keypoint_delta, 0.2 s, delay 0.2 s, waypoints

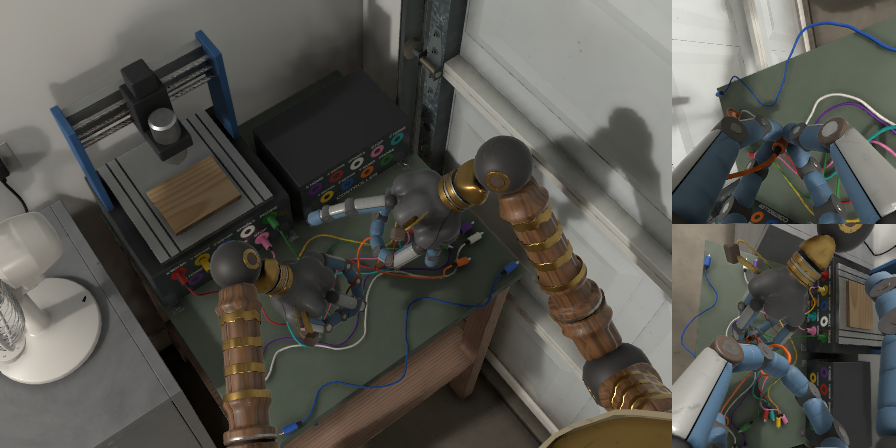R 27 1166 644, -63 77 2, 1 -2 100, 0, tips 0 -6 163, 116 0 177, 0 9 164, -127 0 172. L -13 1374 624, 65 75 10, -32 39 -87, 13, tips 0 11 177, 14 -1 178, 1 -22 178, -18 0 178. Base. Camera 2301, -3 87 50, 100 3 0

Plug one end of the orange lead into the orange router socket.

R500500500500500500500500500t500507494i500500500m500487490r497500498 L501501499494506488504493518t500510501i508500501m499494501r495500501 B500500500
